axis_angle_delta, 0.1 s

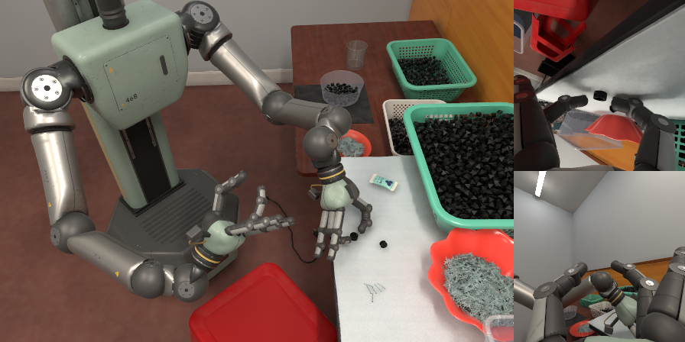R 642 -76 214, 1 76 65, 100 -1 0, 35, tips 0 -28 145, 23 103 129, 0 25 147, -23 103 129. L 790 101 11, 63 -14 -76, 7 99 -12, 31, tips 0 26 129, 23 -99 132, 0 -23 131, -23 -100 132. Camera 1073 -409 813, -54 44 -72, 68 73 -6

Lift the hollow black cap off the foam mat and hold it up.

right position: 0.0 0.0 0.0; gripper: 3.5; thumb: 0.0 0.1 0.0; index: 0.0 0.0 0.0; middle: 0.0 0.0 0.0; ring: 0.0 0.0 0.0
left position: 0.0 -0.1 -0.1; rotation: 0.38 0.86 -0.33 9.0; gripper: 3.0; thumb: 0.0 -0.1 0.0; index: 0.0 -0.4 -0.4; middle: 0.0 0.1 0.0; ring: 0.0 -0.3 -0.3
